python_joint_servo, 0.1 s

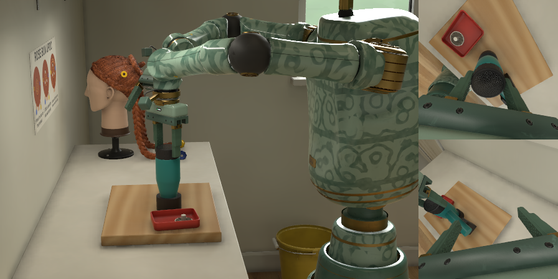R joints 110 49 -106 104 -106 44 2, 590 -146 251, 49 49 -72, 71 -71 1, 110. L joints 108 13 -108 76 -105 93 -112, 544 52 185, 0 0 -100, 57 -82 0, 58. Torso joints 306. Base. Camera 655 1696 627, -13 -96 -25, -99 13 -1
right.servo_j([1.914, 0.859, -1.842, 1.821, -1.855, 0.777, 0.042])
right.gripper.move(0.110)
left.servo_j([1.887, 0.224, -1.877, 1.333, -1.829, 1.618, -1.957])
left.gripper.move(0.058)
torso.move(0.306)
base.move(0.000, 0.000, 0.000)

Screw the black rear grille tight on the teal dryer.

right.servo_j([1.914, 0.860, -1.842, 1.822, -1.856, 0.777, 0.043])
left.servo_j([1.902, 0.220, -1.898, 1.338, -1.812, 1.600, -2.260])
left.gripper.move(0.048)
